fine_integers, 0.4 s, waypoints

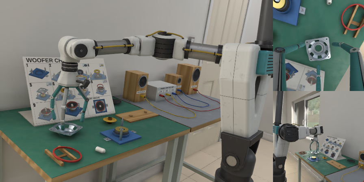R 585 272 54, 0 0 -100, 25 97 0, 113, tips 0 -63 199, 54 31 200, -54 31 200. Base. Camera -217 824 435, 63 -74 -23, -74 -66 12
58512,27219,5395,-4025,-31125,57,11294,0,-6329,19949,5437,3125,19974,-5428,3120,19971,0,0,0

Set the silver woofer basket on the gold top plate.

58477,27230,3604,-4022,-31133,51,11306,0,-6352,19947,5381,3106,19970,-5366,3071,19967,1,8,1
